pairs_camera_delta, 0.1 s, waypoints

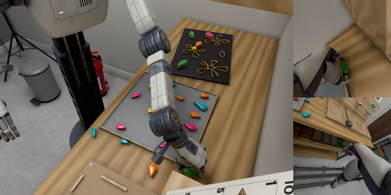R -498 99 797, 2 69 73, 60 58 -56, 96, tips 15 -12 123, 21 106 124, 4 106 125, -13 107 122, -28 104 102. L 146 247 731, 2 69 73, -91 -29 30, 34, tips 15 -13 124, 15 -81 125, 6 -44 74, -10 -40 66, -21 -39 60. Base. Camera 724, -2 -69 -73

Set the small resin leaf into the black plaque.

R: position x=+0 y=+0 z=+0 | L: position x=-1 y=+2 z=+0 rotation rx=-0.1 ry=+0.4 rz=+0.5 grip=-3 thumb thumb_x=+0 thumb_y=-3 thumb_z=+0 index index_x=+0 index_y=+4 index_z=+0 middle middle_x=+0 middle_y=+0 middle_z=+0 ring ring_x=+0 ring_y=+0 ring_z=+0 little little_x=+0 little_y=+0 little_z=+0 | base forward=+0 left=+0 turn_left=+0.0
